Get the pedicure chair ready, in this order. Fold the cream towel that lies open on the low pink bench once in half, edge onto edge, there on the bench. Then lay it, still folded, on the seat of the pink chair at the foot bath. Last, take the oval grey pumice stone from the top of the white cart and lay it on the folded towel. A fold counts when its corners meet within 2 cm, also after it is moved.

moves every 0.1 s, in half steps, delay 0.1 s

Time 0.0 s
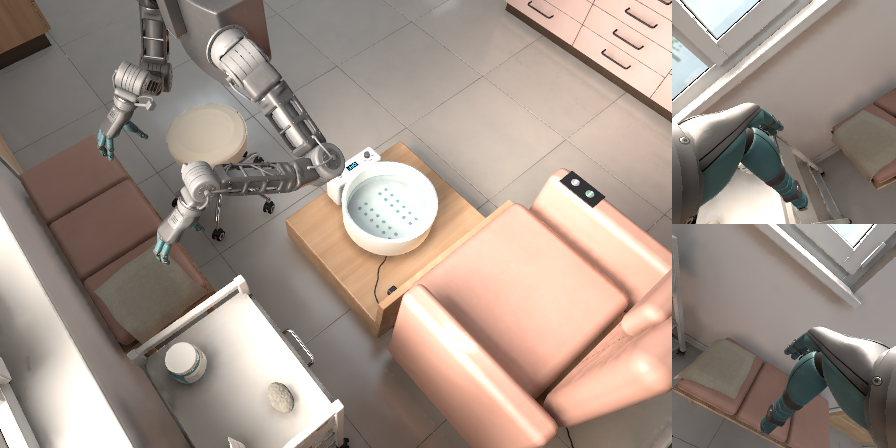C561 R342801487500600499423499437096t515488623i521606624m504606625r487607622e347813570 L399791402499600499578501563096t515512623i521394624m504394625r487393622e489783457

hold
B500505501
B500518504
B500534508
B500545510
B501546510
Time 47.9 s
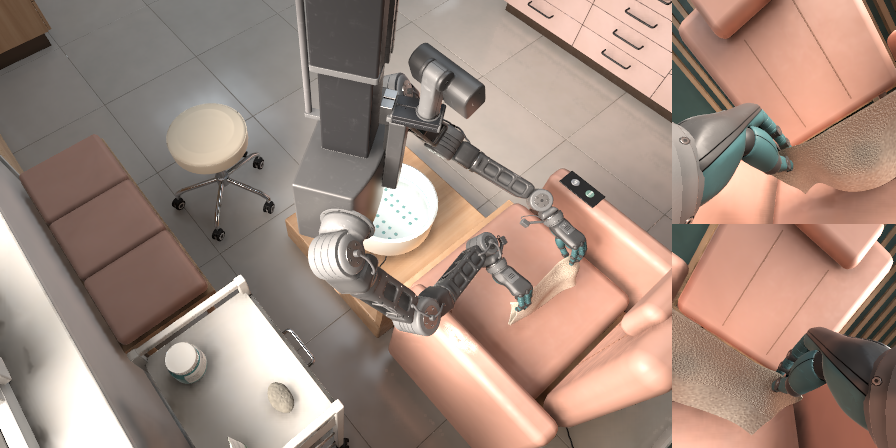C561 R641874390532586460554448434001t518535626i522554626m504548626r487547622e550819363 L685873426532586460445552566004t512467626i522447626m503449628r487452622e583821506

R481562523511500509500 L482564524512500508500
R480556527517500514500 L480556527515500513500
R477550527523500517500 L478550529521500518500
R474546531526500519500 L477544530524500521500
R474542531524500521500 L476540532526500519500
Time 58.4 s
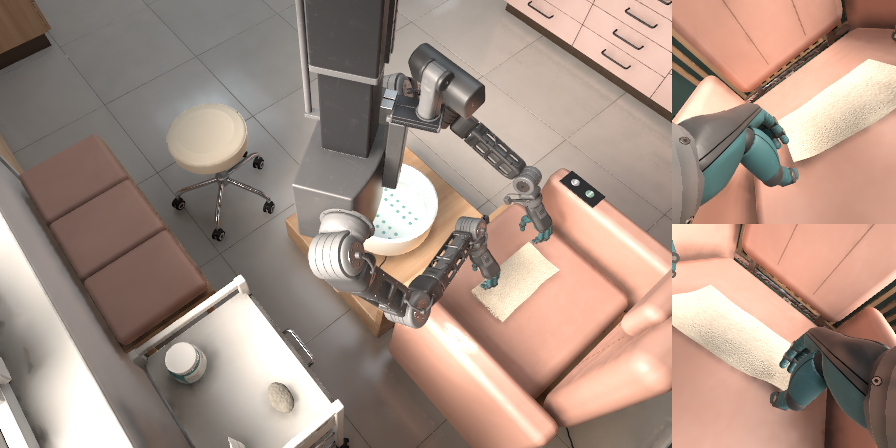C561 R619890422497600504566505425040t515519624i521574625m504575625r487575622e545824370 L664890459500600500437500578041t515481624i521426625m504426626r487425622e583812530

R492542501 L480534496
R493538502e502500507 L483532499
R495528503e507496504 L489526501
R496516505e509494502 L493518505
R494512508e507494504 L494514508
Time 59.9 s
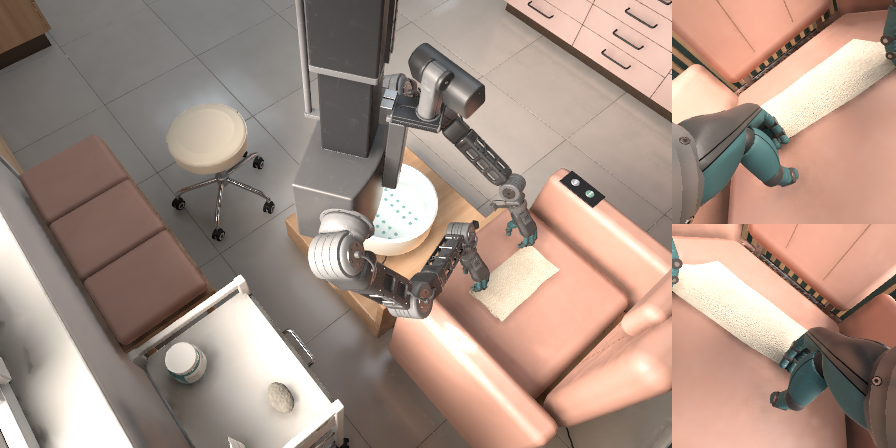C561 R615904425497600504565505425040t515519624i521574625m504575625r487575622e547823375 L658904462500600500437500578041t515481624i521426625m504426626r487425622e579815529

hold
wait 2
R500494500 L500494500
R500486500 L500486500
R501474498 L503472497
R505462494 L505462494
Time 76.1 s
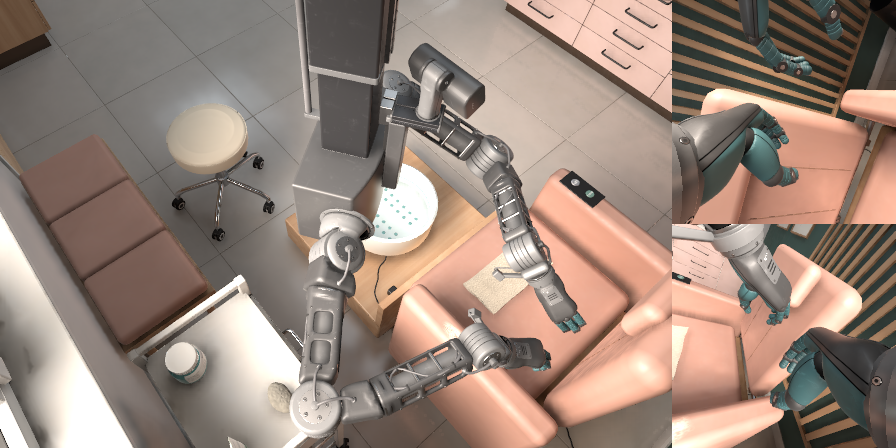C561 R607798330520598501598480505041t515519624i520574626m504575625r487575622e489760295 L637799356558581505474512596041t515481624i521426625m504425626r487425622e604786464

hold
hold
Lt500503500i500495501m500498500r500501499
Lt500512501i501485502m500490501r501513494
Lt500523500i502479501m501479501r502530476
Lt500526499i502475498m502474500r502532457
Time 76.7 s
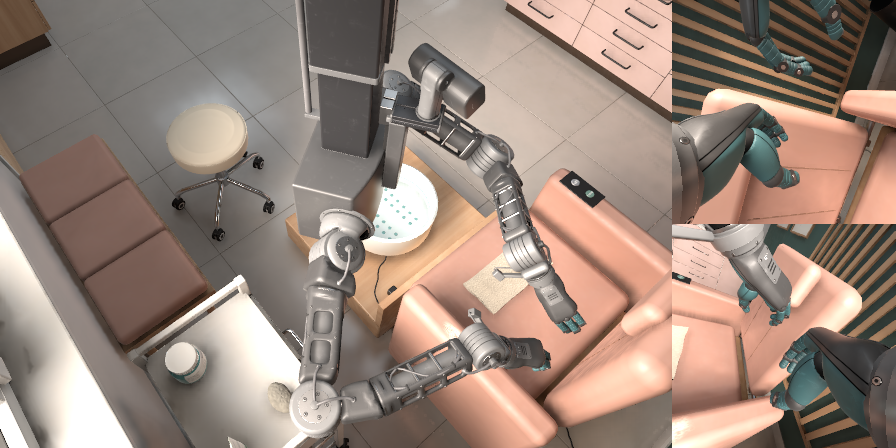C561 R607799330519598501598481505041t515519624i520574626m504575625r487575622e489760295 L637799356558581505474512596057t515489625i522415627m504419626r487434618e604786464

Lt500519497m502479498r504518455
Lr501503474
Lt500503499m500496499r500501491
Lm500499500r500500496
hold
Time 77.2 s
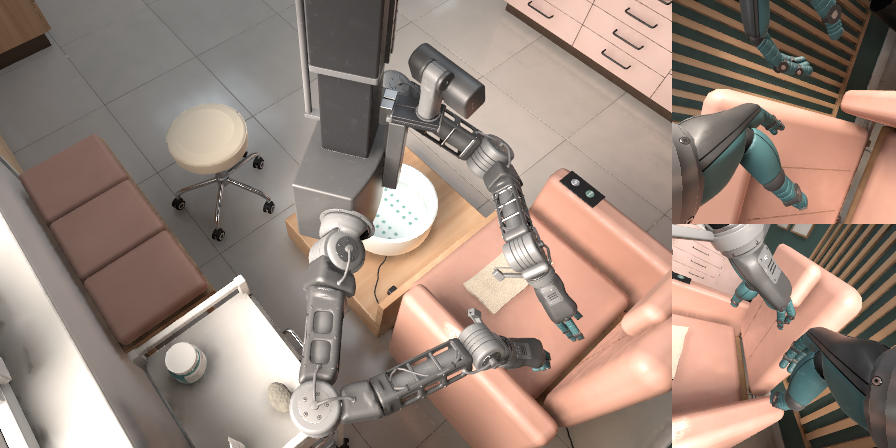C561 R607799330519598501598481505041t515519624i520574626m504575625r487575622e489760295 L637799356558581505474512596096t515512623i523395625m506394625r491460570e604786464

B499500496
B498501489
R498500499 B497503479
B496503470
B494503462
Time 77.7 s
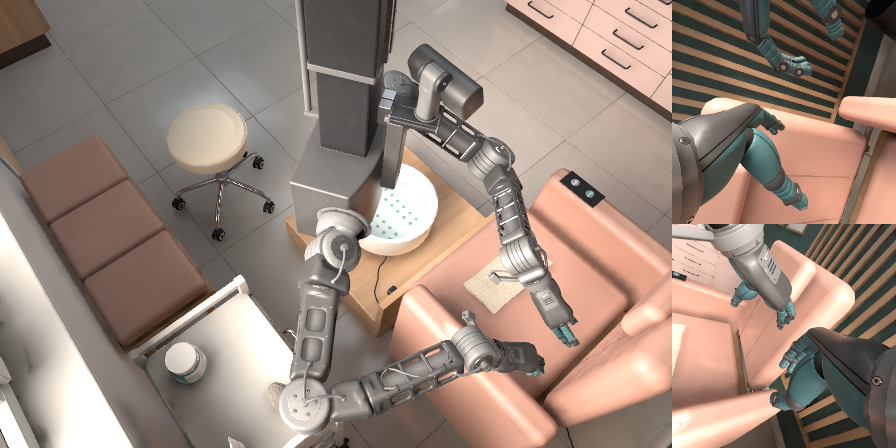C561 R600799326520598500598480500041t515519624i520574626m504575625r487575622e480760297 L631799350558581502479512597096t515512623i523395625m506394625r490460567e604786459

B493504455
B491506447
B490506440
B488505434
B487505429
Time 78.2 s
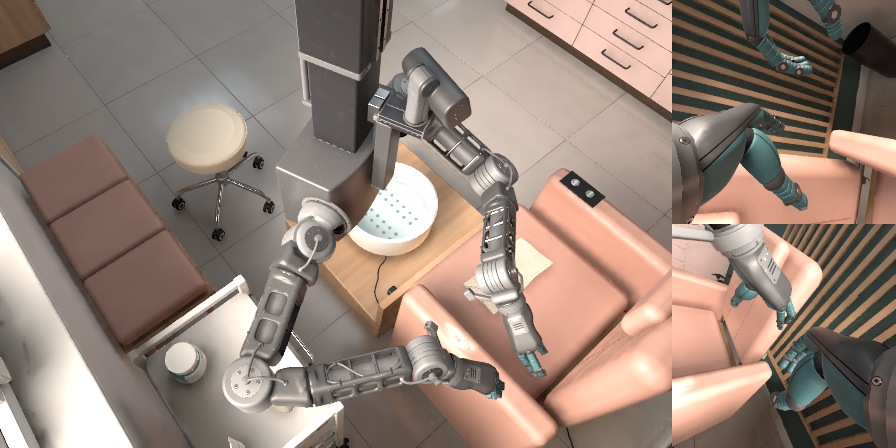C561 R576799315519598497596480482041t515519624i520574626m504575625r487575622e456760306 L610799333557581492497512599096t515512623i523395625m506394625r490460567e604786448

B486505424
B484505421
B483504419
B483503417
B483502416
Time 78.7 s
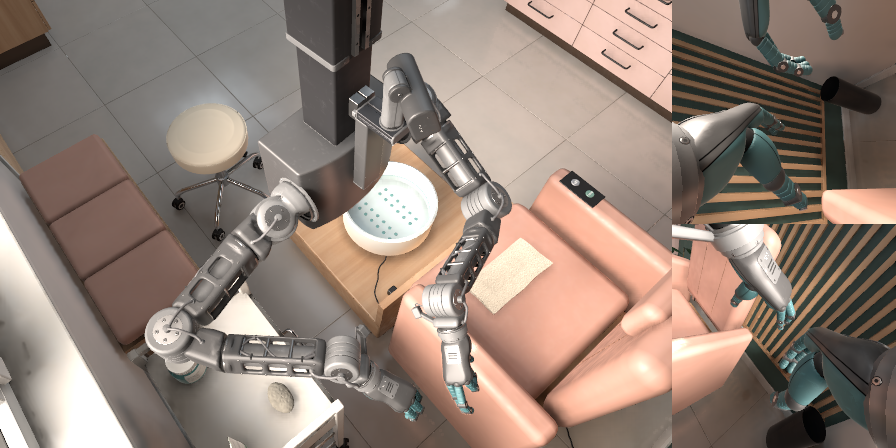C561 R525799306517598491586480453041t515519624i520574626m504575625r487575622e406760338 L564799312552581474528512595096t515512623i523395625m506394625r490460567e593786421

B483501416
B483499418
B483498421
B484498424
B486498428
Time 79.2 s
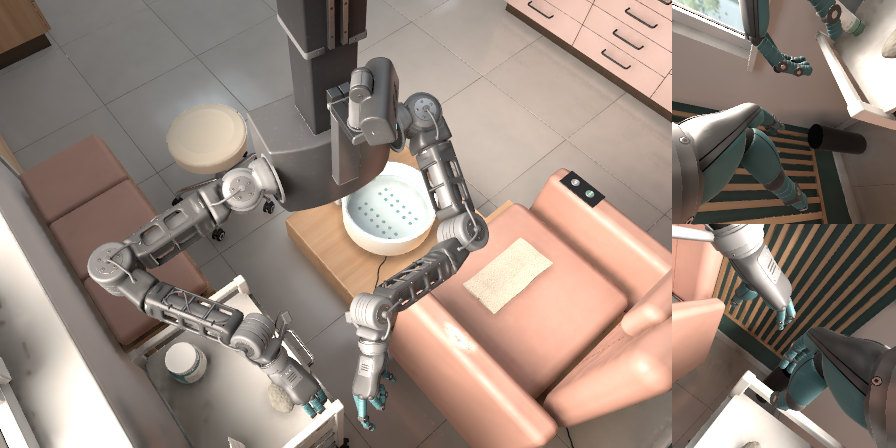C561 R479798310514598486570480431041t515519624i520574626m504575625r487575622e377760369 L518799305543581461553512584096t515512623i523395625m506394625r490460567e578786404

B488497434
B489496440
B490496446
B492497453
B494497461
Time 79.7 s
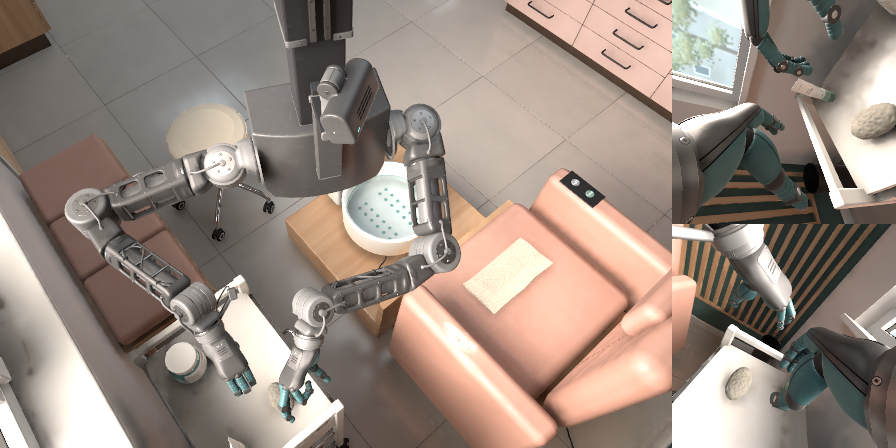C561 R440799323510598483551480416041t515519624i520574626m504575625r487575622e353760410 L476799309532581452572512568096t515512623i523395625m506394625r490460567e556786389

B495497469
B497498478
B498499487
hold
hold
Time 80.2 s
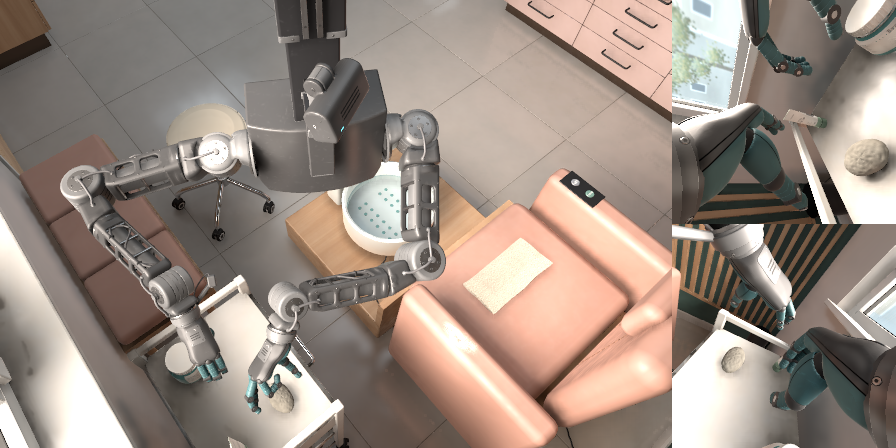C561 R429799328509598483545480413041t515519624i520574626m504575625r487575622e349760421 L464799312528581449577512563096t515512623i523395625m506394625r490460567e550786386

hold
hold
hold
hold
hold
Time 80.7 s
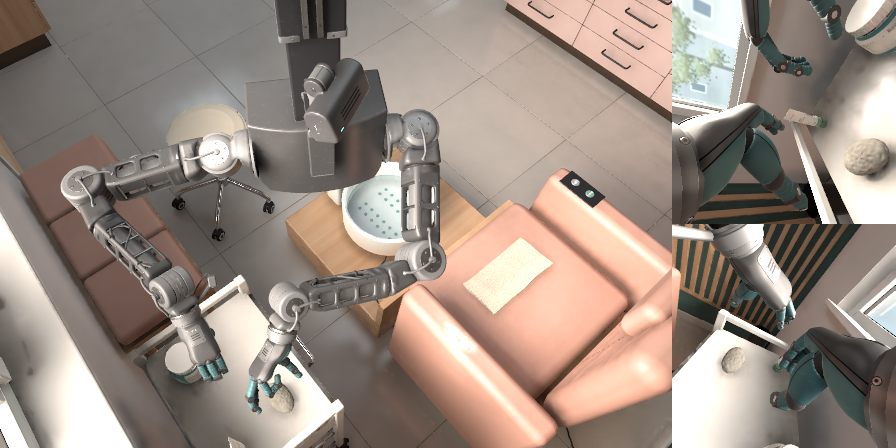C561 R429799328509598483545481413041t515519624i520574626m504575625r487575622e349760421 L465799312528581449577512563096t515512623i523395625m506394625r490460567e550786386

L498512501t500496501i500503501m500503500
L496530502500502500500t500489502i500512501m500512500
L495556504500504500500i500512500m500513500
L494574505500506500500t500493500i501505499m500505500
L493584503500508500500t500495500i501501499m500504500
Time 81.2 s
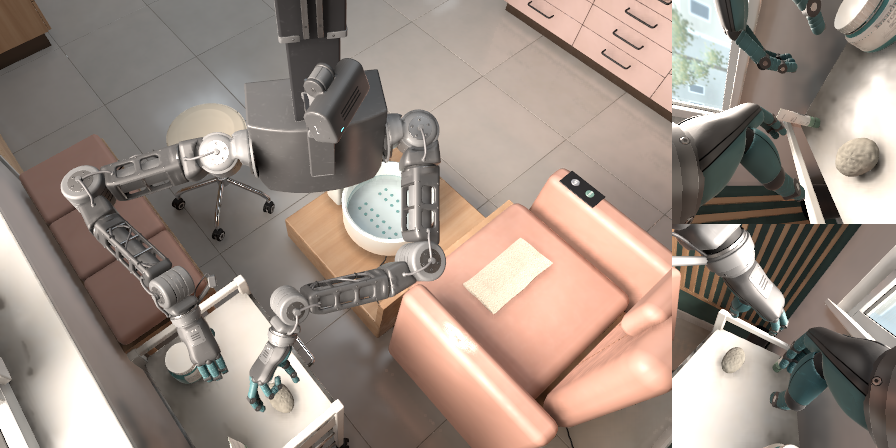C561 R429799328509598483545481413041t515519624i520574626m504575625r487575622e349760421 L464807312527581449578512561081t515502625i523407625m506405625r490460567e550789387

L493580503500508500500t500495500i500501500m500503500r500500499
L495562503t500499500m500501500
L497540504500504500500m500501500
L498520501t500501500
hold
